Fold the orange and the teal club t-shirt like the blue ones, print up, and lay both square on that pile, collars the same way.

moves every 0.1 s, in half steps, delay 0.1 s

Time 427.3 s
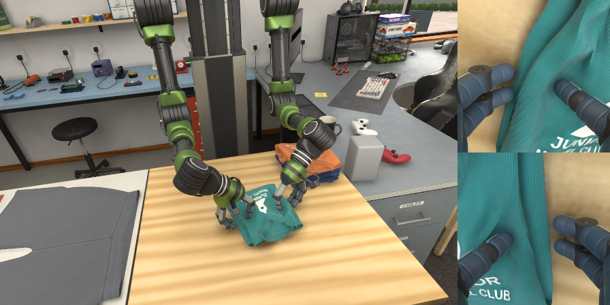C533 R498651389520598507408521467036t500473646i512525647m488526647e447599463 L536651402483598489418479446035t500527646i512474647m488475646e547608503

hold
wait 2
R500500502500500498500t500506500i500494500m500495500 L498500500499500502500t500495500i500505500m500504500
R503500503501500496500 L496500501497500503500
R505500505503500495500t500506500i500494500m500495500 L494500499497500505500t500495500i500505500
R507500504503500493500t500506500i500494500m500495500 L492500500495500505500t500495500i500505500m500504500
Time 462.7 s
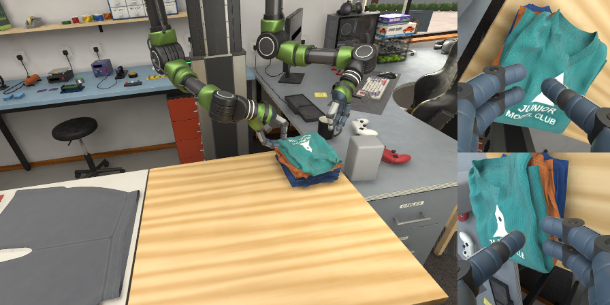C533 R534613439553584512418554482014t500484645i512515647m488515647e442555498 L584611453480597484426474438013t500515645i512485647m488485647e540555526

hold
hold
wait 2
R505498511500500498500 L494500508
R513500522 L489502515499498502500
R523500536499500496500 L481504523497498505500
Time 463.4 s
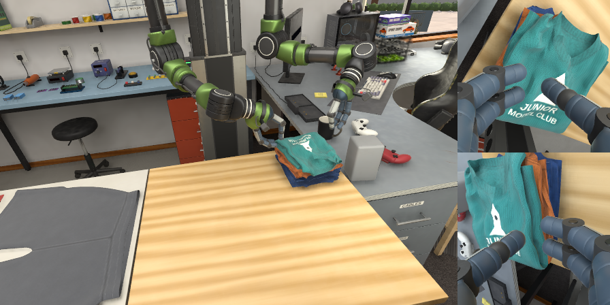C533 R533613439552585512417553482014t500484645i512515647m488515647e441555498 L585610454482597484426476437013t500515645i512485647m488485647e540555526

R529502545501500496500 L476506528495498505500
R533504552501500494500 L471508533495500505500
R536506557 L469512536495498505500
R536510559501500494500 L468516538495498505500
R538512559503500493500 L468520538496498507500
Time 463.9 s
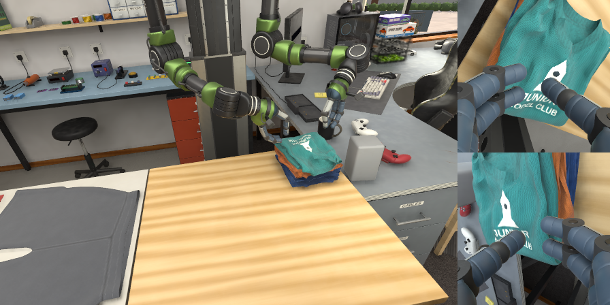C533 R539613448554583512419555482014t500484645i512515647m488515647e439555501 L580612459479596482427472437013t500515645i512485647m488485647e535554530

R535516555503500493500 L467522536494500508500
R535520552503500493500 L471524533494500508500
R531522544 L474528529493500506500
R525524537501500496500 L479530523493500506500
R518524527501500496500 L484532518495500505500
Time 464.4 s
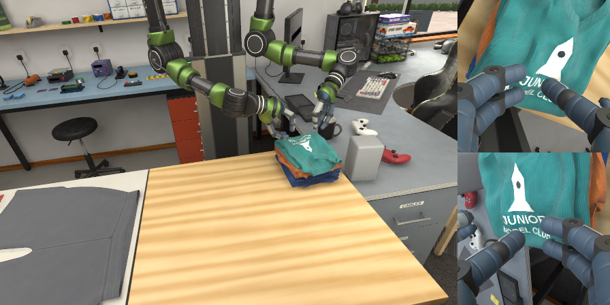C533 R546617459557581513421559483014t500484645i512515647m488515647e439555503 L574616466474594477430466438013t500515645i512485647m488485647e528553532

R512528518 L489534513496500507500
R509532510499500496500 L492536510495500505500
R508536508 L493540506495502505500
R506540507500500498500 L495542505495502505500
R503542505 L497540505
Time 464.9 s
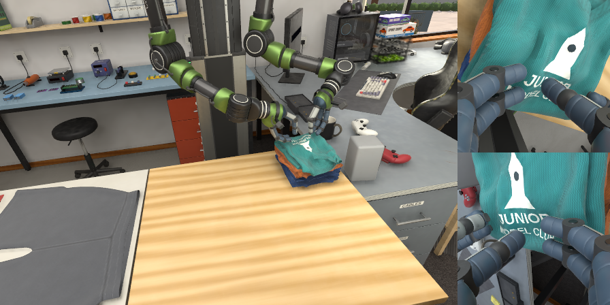C533 R549623462559580513422561483014t500484645i512515647m488515647e441555502 L572624468470592474431460439013t500515645i512485647m488485647e528553531

R501540504501500498500 L497538505497502503500
R501536504 L497534503497502503500
R499532504 L497530503
R499524502 L499524502499500502500
R499514502
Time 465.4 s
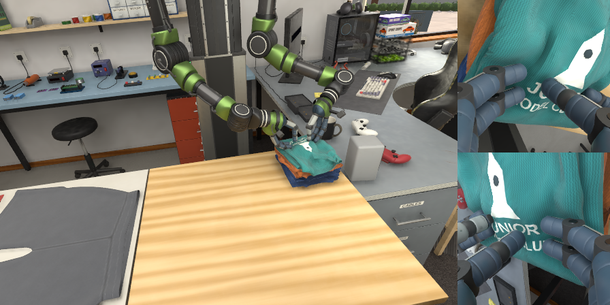C533 R550631463560579514423562483014t500484645i512515647m488515647e445554499 L571631468467590472431457442013t500515645i512485647m488485647e531554529

R499504502 L500502502
R497496503i500501500 L500492502
R494492501 L500486502
R492486502 L500482502
R492482500m500501499 L500478502
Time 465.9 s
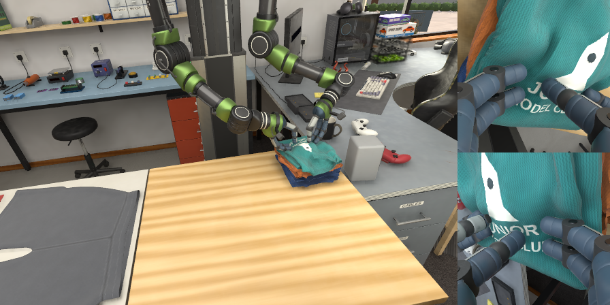C533 R550632463560579514423562483014t500484645i512515647m488514647e445554498 L572632469467590472432456441013t500515645i512485647m488485647e532554529

R492478500m500501500 L502472501
R490474500 L503470503
R487466499 L505464503501500498500
R485460497499500502500 L506460501505500495500
R483454496 L508454498506500492500
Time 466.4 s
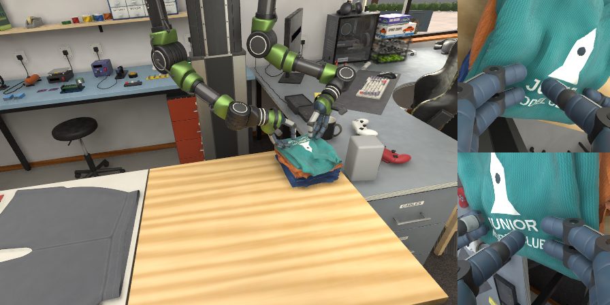C533 R548628463560579514423561483015t500484645i512515647m488515647e442555501 L572627469467590472432457441013t500515645i512485647m488485647e530554530

R478452495499500504500 L510454498508500490500
R472456492499500504500 L511454495508500490500
R466458487499500504500 L512458491508500490500
R457464481497500507500 L515460484508500490500
R453468474498500509500 L518462479508500490500
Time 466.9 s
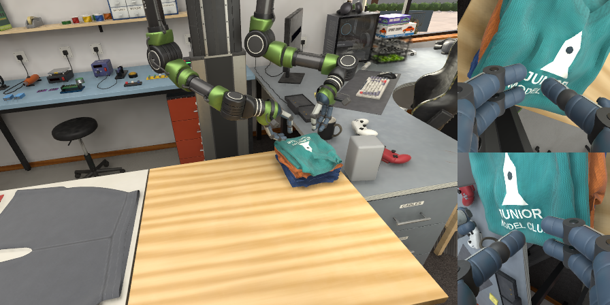C533 R544619461558581513421559483015t500484645i512515647m488515647e437555505 L575618468473593477429464439013t500515645i512485647m488485647e528553531

R448472471498500511500 L521464477508500490500
R448474469498500511500 L521468475506500492500
R448478469498500509500 L518472473504500493500
R450482472498500509500 L516476474505500495500
R455486475498500509500 L515480478505500495500
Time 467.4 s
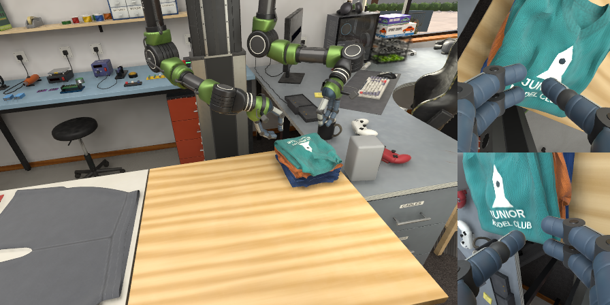C533 R534613455553584512418554482015t500484645i512515647m488515647e434555508 L579612463479596482427472438013t500515645i512485647m488485647e532554531

R462488480498500509500 L512484483503500495500
L508490490
R487496495
hold
hold
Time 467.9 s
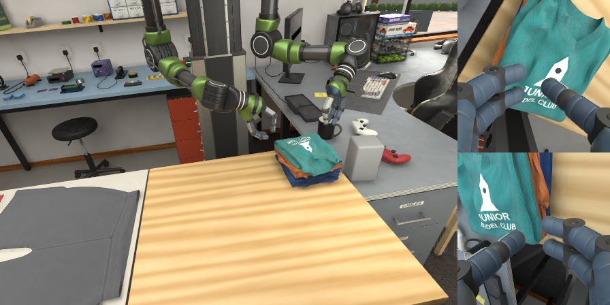C533 R527611451549587511415550481015t500484645i512515647m488515647e433555509 L582609459482597484426476437013t500515645i512485647m488485647e535554530

hold
hold
hold
R500498502
hold
R500500502
R500500502
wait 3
R494496501t500491500i500509500m500508500 L500494500502500500500t500509500i500492500m500492500
R490492500t500483500i500517500m500517500 L500490498t500517500i500483500m500483500
R485490497t500476500i500524500m500524500 L501486496501500498500t500524500i500476500m500476500
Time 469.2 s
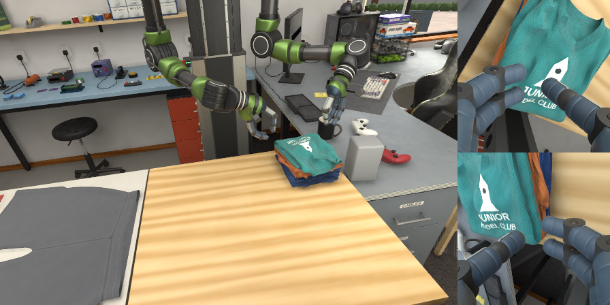C533 R527611451548587511415550481018t500482645i512517647m488517647e433555509 L582609459482597484426476437016t500517645i512484647m488484647e535554530

R483488498499500502500t500474500i500527500m500527500 L501484496501500498500t500527500i500473500m500473500
R481486496t500473500i500528500m500528500 L501482496501498498500t500528500i500472500m500472500
R477484497t500475500i500528499m500528499 L503480493503498497500t500525500i500473499m500472499
R474482494499500502500t500472500i500524500m500524500 L502478491t500527500i500472499m500472499
R472480494i500514500m500515500 L504476489503498495500
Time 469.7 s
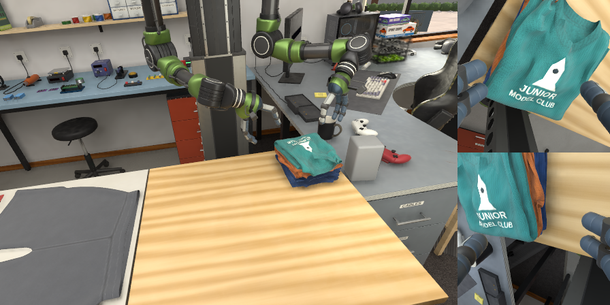C533 R524609450548587511415549481094t500444646i512555647m488555648e432555510 L582606458483597486426478436092t500556646i512446648m488446647e536554529

R472480492499500504500t500489499i500511499m500511499 L504474489503498495500
R470480493 L503472487503498495500t500504499m500497500
R467480491499500504500 L505470485503498495500i500499500
R465478492 L504470483503498497500
R463478490499500504500 L506470482503498495500
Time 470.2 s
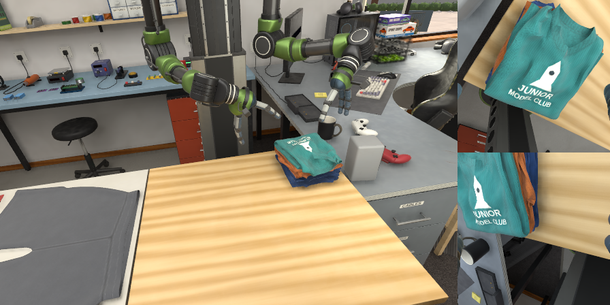C533 R518605448546588510414547481126t500425646i512573646m488573647e432555512 L583601455486598488427482435126t500575645i512426646m488426646e538555528

R463478490499500504500 L506470480503498495500
R461480491499500506500 L506470480503498495500
R460480489 L505470478503498497500
R458480489499500504500 L507470476503496497500
R458480487499500504500 L507472476503496497500
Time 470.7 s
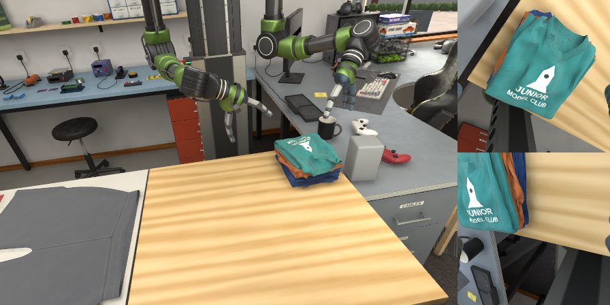C533 R510601446543590510412544481126t500425646i512574646m488574647e431555514 L585595451489599490427485433126t500575645i512426646m488426647e541555526

R458482489499500506500 L506474474503496495500
R458482487499500506500 L508474473503498495500
R458484487499500506500 L508474472503498495500
R458484487499500504500 L507474470503498497500
R460484487497500505500 L507476468503498497500
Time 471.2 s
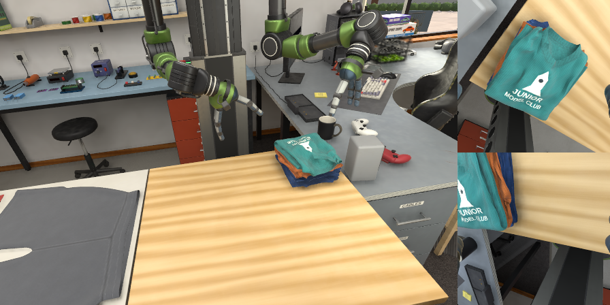C533 R502598443540591509411541480126t500425646i512574646m488574647e432555515 L587589445492599492428489431126t500575645i512426646m488426647e545555522

R460484487497500505500 L507476468503498497500
R460486487499500506500 L506476466
R460486487499500506500 L508478465501498498500
R460488489499500506500 L508480465501498498500
R462488488 L508480465501496498500
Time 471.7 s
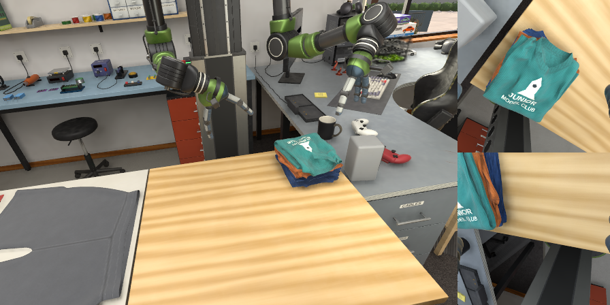C533 R494595440537593508409538480126t500425646i512574646m488574647e433555514 L588585438494600495429492430126t500575645i512426646m488426647e550555516

R464488488499500504500 L507482468501496498500
R464490488499500504500 L507482468501498498500
R467490489499500504500 L507484470501498498500
R469492491499500504500 L507484470
R471492490499500504500 L506486472501498498500
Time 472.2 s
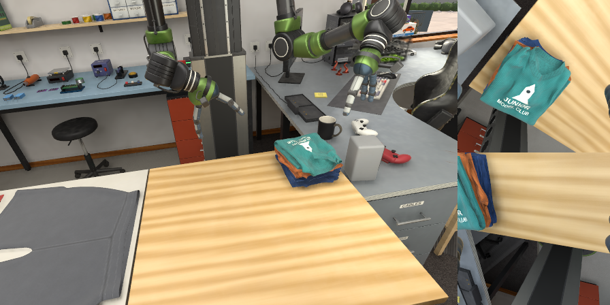C533 R486593437534594507408535480126t500425646i512574646m488574647e434555513 L590581431496600496430494429126t500575645i512426646m488426647e554554510

R473494492499500504500 L504488472
R475496491499500504500 L504490474
R478496493 L503492479
R480496494499500502500 L504492483500500498500
R485496497 L501494487
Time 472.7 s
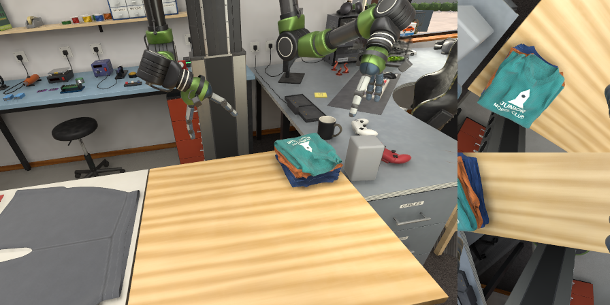C533 R481592434531595507407532480126t500425646i512574646m488574647e435555512 L592579425497600497431496428126t500575645i512426646m488426647e557553505

R489498498 L500494492
R494498499500500502500 L499496496
L500498500500498500500
hold
hold
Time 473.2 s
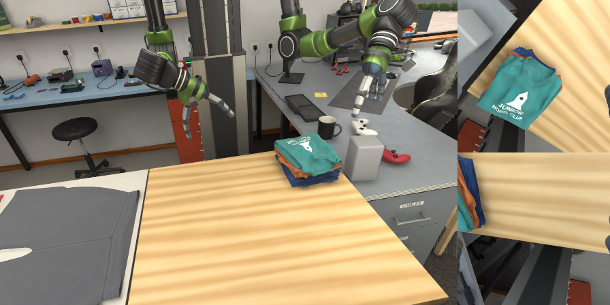C533 R479591434530595507407531480126t500425646i512574646m488574647e435555511 L592579423498600497431496428126t500575645i512426646m488426647e558552504

L499498502
hold
hold
hold
hold
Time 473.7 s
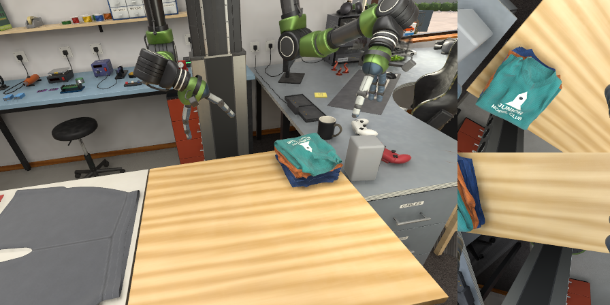C533 R479591434530595507407531480126t500425646i512574646m488574647e435555511 L592579423497600497431496427126t500575645i512426646m488426647e558552504

hold
hold
hold
hold
hold
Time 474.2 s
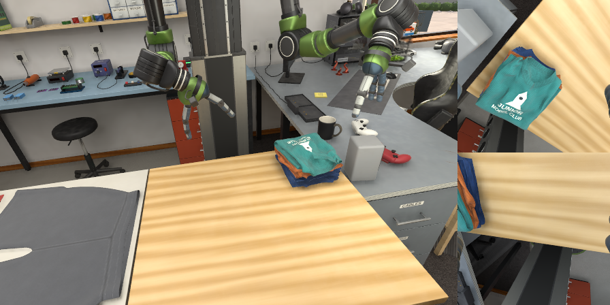C533 R479591434530595507407531480126t500425646i512574646m488574647e435555511 L592579423497600497431496427126t500575645i512426646m488426647e558552504

done
